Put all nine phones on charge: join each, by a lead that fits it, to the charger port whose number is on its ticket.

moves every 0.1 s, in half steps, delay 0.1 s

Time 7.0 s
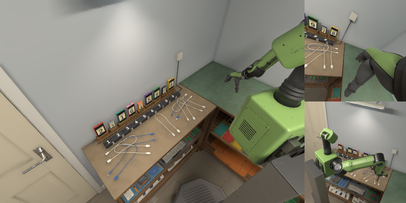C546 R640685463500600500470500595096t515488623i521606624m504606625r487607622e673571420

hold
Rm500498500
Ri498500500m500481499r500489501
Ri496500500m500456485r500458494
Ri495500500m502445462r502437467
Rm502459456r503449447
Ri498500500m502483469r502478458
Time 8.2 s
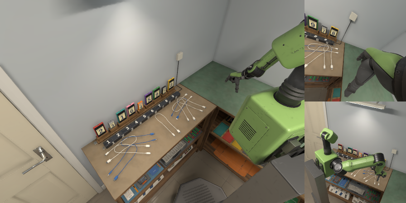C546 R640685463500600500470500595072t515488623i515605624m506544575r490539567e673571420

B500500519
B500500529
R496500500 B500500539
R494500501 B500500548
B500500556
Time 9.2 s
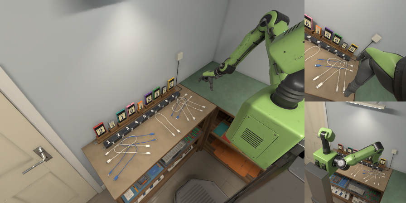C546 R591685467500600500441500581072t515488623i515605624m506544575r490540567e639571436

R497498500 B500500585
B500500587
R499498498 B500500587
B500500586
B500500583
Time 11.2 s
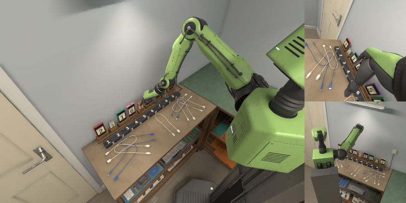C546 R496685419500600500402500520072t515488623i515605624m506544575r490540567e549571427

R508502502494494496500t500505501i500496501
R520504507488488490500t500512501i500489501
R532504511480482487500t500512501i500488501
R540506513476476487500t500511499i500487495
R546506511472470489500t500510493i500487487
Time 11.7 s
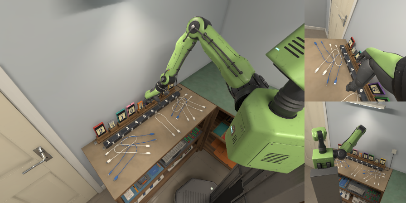C546 R500686420507599490401508510054t515500624i516593625m506544575r490540567e556573432

R548506512472468491500t500513485i500487483
R550504512472466493500t501511484i501489488
R554504512472464497500t501511489i501490495
R560502514474462501500t501512495i501490499
R564502516474460503500i502488500
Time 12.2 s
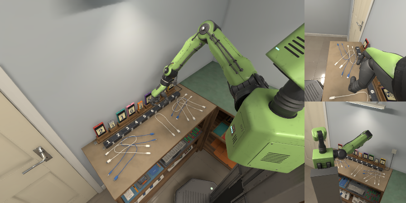C546 R514687423518594471403512477025t516518607i516573608m506544575r490540567e572582443

R570502516474458507500t501510499i501495500
R574504516474460511500i501495500
R564502514480466511500i500497500
R548500510486476510500t500499500i500497499
R524498503492486506500t500503498i501490496m500500498r500501498
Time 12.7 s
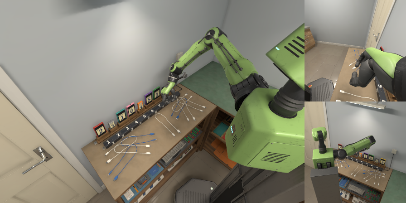C546 R531687427522589459416496446008t518530606i518563608m506544575r490540566e583592448

Rt500502500i500499500m500500499r500500499
Rt501505498i501495498m500500499r500500499
R500500500t500500501i499504502m500500501r500500501
hold
hold
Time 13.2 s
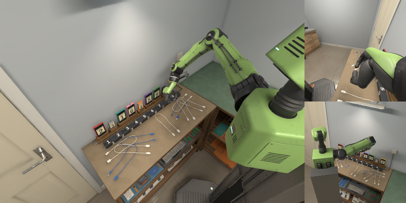C546 R533687427522588458418493443005t518532606i518560608m506544574r490540566e585594448

R500506500
R498514498e500514500
R498524498e500524500
R498534500e500534500
R500544500e500544500
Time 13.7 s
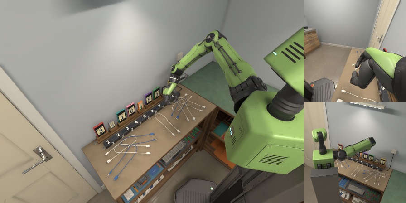C546 R533691427522588458418493443006t518532606i518562608m506544574r490540566e585596448

R500552500e500548500
R500560500e500550500
R498558500e500550500
R498554500e500548500
R496548500e500546500
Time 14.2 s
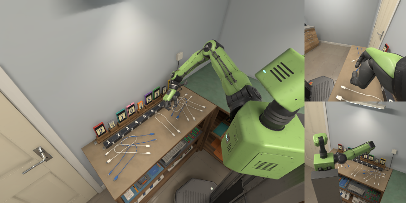C546 R533705427522588459418494444006t518532606i518562608m506544574r490540566e585609448

R496550500e500546500
R496550500e500546500
R498550500e500548500
R498550500e500548500
R498550500e500548500
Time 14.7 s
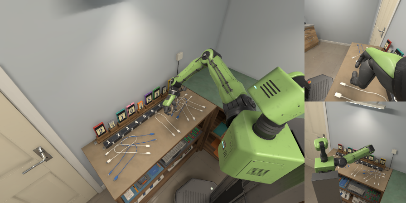C546 R533717427522588459418494443006t518532606i518562608m506544574r490540566e585621448

R496552500e500548500
R496550500e500548500
R496550500e500546500
R498550500e500548500
R498548500e500546500
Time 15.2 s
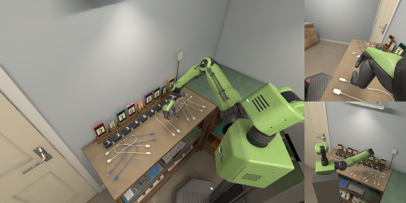C546 R533730427522589459418494444006t518532606i518562608m506544574r490540566e585634448

R498548502e500548500
R496548502e500546500
R496548500e500546500
R498544500e500546500
R498534500e500540500
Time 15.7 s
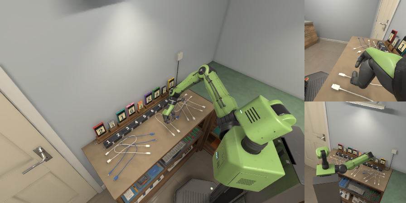C546 R533743427522588458418494443006t518532606i518562608m506544574r490540566e585649448

R498522500e500526500
R500510500
hold
hold
R500502498
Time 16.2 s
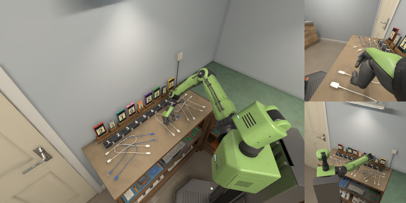C546 R533745427522588458418493443006t518532606i518562608m506544574r490540566e585652448

hold
hold
R502522496506504500500
R506548488514508502500
R508546488514506502500
R504524494
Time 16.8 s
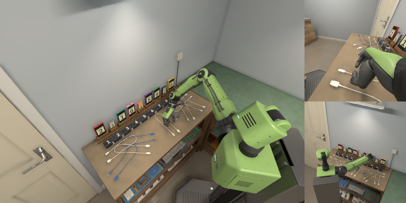C546 R533750426520590461416495445006t518532606i518562608m506544574r490540566e585653448

hold
hold
hold
E496500
E479498
E450494
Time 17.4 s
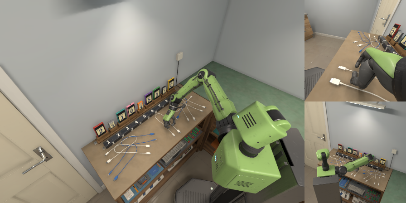C546 R534753425519591464416497446006t518532606i518562608m506544574r490540566e585654448

E415490
E384486
E362484
E353483
E357484
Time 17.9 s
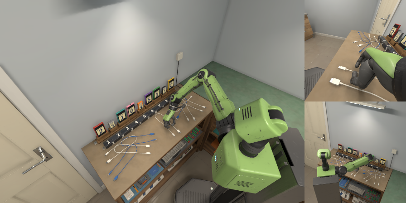C546 R534753425519591464416497446006t518532606i518562608m506544574r490540566e585654448

E375486
E405489
E441493
hold
hold
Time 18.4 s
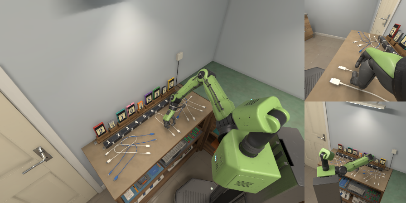C546 R534753425519591464416497446006t518532606i518562608m506544574r490540566e585654448

hold
hold
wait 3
R500508500e502510501
R500520500e502520501
R498526499e500526500
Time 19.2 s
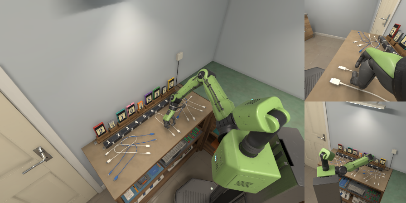C546 R534754425519591464416497446006t518532606i518562608m506544574r490540566e585654448

R498516499
hold
hold
hold
hold
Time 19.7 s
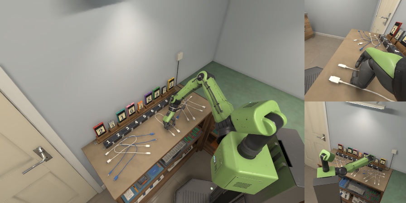C546 R534757425519591464416497446006t518532606i518562608m506544574r490540566e585658448

R504494481496494495500
R505488464494488490500
R501498466501490494500
R495514481510498503500
R501524487512502507500
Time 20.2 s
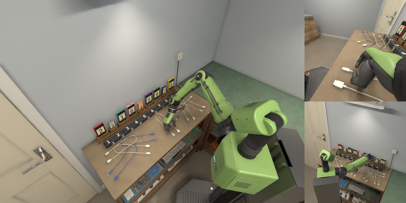C546 R534756420525590464419499441006t518532606i518562608m506544574r490540566e581655448

R510524487509502505500
R509522489507502504500
R504516493507502504500
R502512497507500504500
R501508498
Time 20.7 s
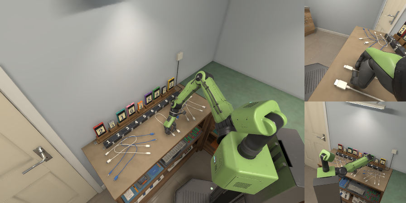C546 R535762418520594472418500443006t518532606i518562608m506544574r490540566e583657448

hold
R500500500502500501500
Rt500504500i501496500
Rt500505500i501495500
Ri501495500
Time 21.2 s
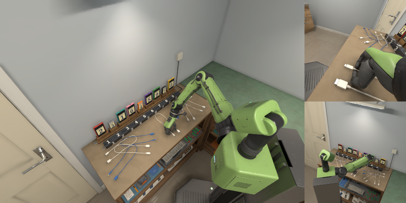C546 R535762418519594473418500442005t518532606i518561608m506544574r490540566e583657448

Ri500495500
Ri500495500
Rt500501500i500495500
Rt500502500
Rt500503500i500499500
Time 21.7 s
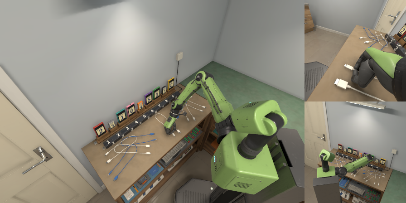C546 R535762417519594473418500442000t518537606i519553608m506544574r490540566e583657448

R500502500t500503498i501495497m500500499r500500499
Rt500503498m500500498r500500498
Rt500503498i501494497
Rt500504498m500500498r500500497
R500500500t501505497i501494496m500500497r500500497
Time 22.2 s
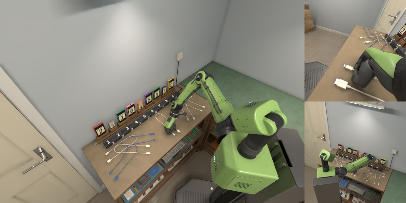C546 R535762418519594473418500442000t517537606i519552608m506543572r490540564e583657448

R500496500497500498500t501506497i502493496m500500497r500500497
R500488500491500495500t501507497m500500497r500501497
R497476501485498494500t501507496i501492495m500500497
R497468501482496492500
R500464500483496490500t501509495i498491494m500500497r500501498
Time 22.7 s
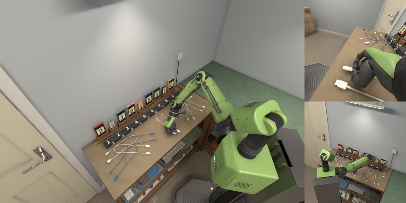C546 R535760417522592468419499442000t517537607i523552609m506544568r490541560e582657448

R501466498485498489500
R500478500491500492500t502511494i498490493m500501498r500501498
hold
Rm500501498r500501498
hold
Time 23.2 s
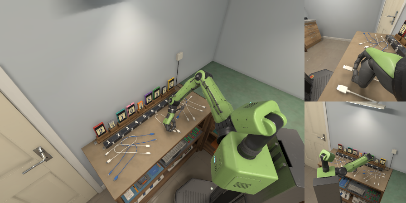C546 R535753417528587459419499441000t516537607i521552608m506545564r490543557e581655447

hold
R501498498 B496500499
B484500493
B468500485
B454501478
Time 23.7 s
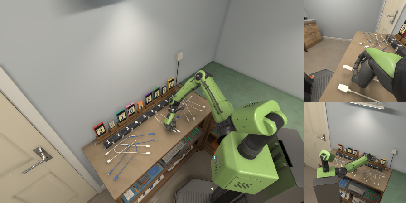C546 R539754417529587459419499442000t516537607i521552608m506545563r490543556e589655447

R510496499 B447501475
B447501476
B456501480
B470501486
hold
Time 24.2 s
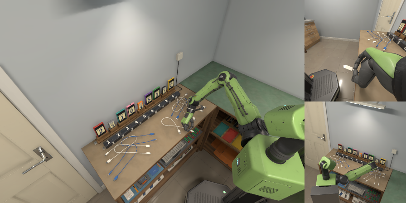C546 R571753416525587457415498448000t516537607i521552608m506545563r490543556e618655443

R493502501
hold
hold
hold
hold
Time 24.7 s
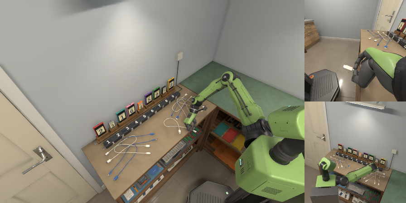C546 R573753416525587457414499449000t516537607i521552608m506545563r490543556e622655442

Rt501510494
hold
hold
hold
R490492513505498513500
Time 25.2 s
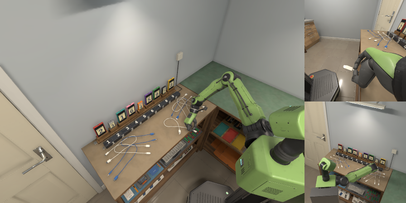C546 R574753416525587457414499449000t516537607i521552608m506545563r490543556e622655442

R475482526509496528500
R461472542515494544500
R456466553519492555500t501511493i501489492
R452464557525492560500t501514492i501487491
R451464559528494559500t502516490i502485489
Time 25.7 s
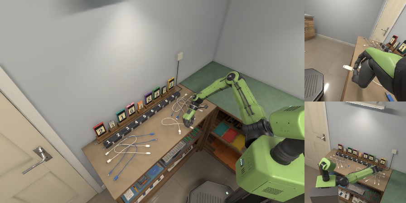C546 R566749424501594466419480444000t516537607i520552608m506545563r490543556e630657443

R450464556531498556500t504518489i503483488
R450464556534500555500t504520487i504482486
R449464558538502552500t505522485i505480483
R451464559540506551500
R449464558541510550500
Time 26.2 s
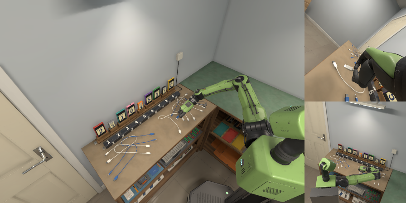C546 R551739440455589493436462433000t516538607i519552609m506545563r490543556e643665442

R452462557544514549500
R452462557545518545500
R454462558545522541500
R453462560545528536500
R453460560546532534500
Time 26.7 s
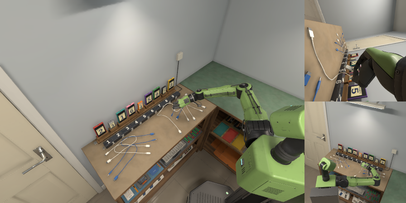C546 R538728457426559531442465427000t516537607i519552609m506545563r490543556e650680440

R454458562545538532500
R454456562540542527500
R455454565537548521500
R454452567532554517500
R455452570526556510500
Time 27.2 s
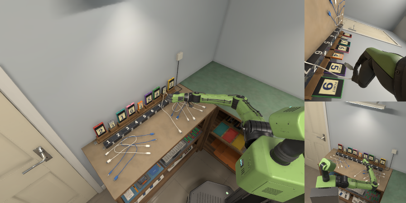C546 R526714477436519575423475441000t517538607i519550608m506545563r490543556e643707433

R452454571520556500500
R452458575511556490500
R450464576502550481500
R443482571496540474500
R439500560491528472500
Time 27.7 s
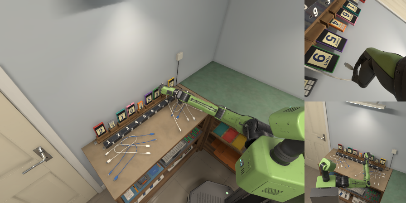C546 R516704496478511597403486480000t517538607i519551608m506545563r490543556e610719424

R448514542492514479500
R464522525494504489500
R485520513
R497508505498500499500t504521486i505482485
Rt503516490i503485489m500501499r500500499
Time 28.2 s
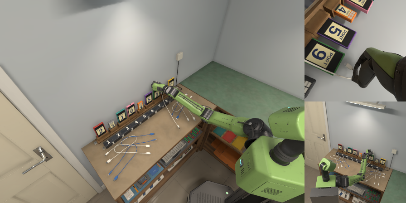C546 R507708504489517598401498489000t517538607i519551608m506545563r490543556e595715421

R500500500t502512493i502489493
Rt502511494i502490493
hold
hold
hold
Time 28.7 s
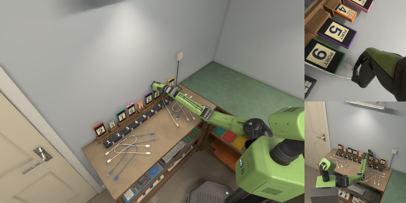C546 R507708504489518598401498489000t517538607i520551608m506546562r490543555e595715421

hold
hold
R503500495520490505500
R505502494536480508500
R507504499530484507500t502513492i502489492m500499501r500500501
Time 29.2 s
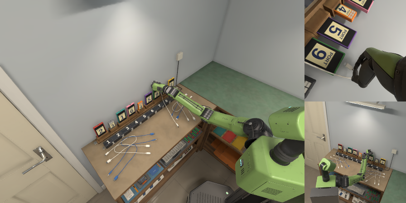C546 R507707504487514598401497487000t517538607i520551608m506546562r490543555e596716421

R506502507t502512493i502490493
hold
hold
hold
hold
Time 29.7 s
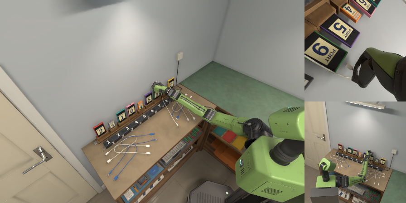C546 R507708504479500598402497479000t517538607i519550608m506545563r490543556e600718421

hold
hold
hold
hold
R503506497506494505500
R506514496509490509500
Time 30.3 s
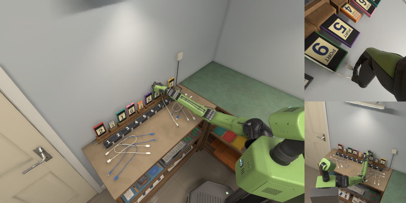C546 R507708504479500598402496479000t517538607i519550608m506545563r490543556e600718421

R508518497509490509500i502489492
R504510500506494507500i502490493
R500508500
R494508499t502514492i502488491
R492510498498500499500t503516490i503486489
